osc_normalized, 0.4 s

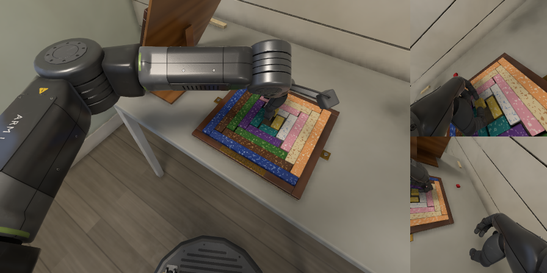R 477 -400 953, 0 0 -100, 99 17 0, 34, tips 15 22 124, 24 71 126, 7 71 125, -10 40 66, -22 39 59. L 513 -130 835, 0 0 -100, -87 50 0, 9, tips 18 -29 107, 18 -62 109, 7 -44 63, -10 -43 56, -22 -41 51. Base. Head 6 47. Camera 159 6 1239, 54 7 -84, 10 -99 -2

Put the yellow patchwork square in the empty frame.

[0.000, 0.000, 0.000, 0.000, 0.000, 0.000, 0.30, 0.000, 0.000, 0.000, 0.000, 0.000, 0.000, 0.000, 0.000, 0.000, 0.000, 0.000, 0.000, 0.000, 0.000, 0.000, -0.012, 0.000, -0.047, 0.001, 0.002, -0.056, 1.00, 0.000, 0.000, 0.000, 0.000, 0.000, 0.000, 0.000, 0.000, 0.000, 0.000, 0.000, 0.000, 0.000, 0.000, 0.000, 0.000, 0.000, 0.000, 0.000, 0.000]
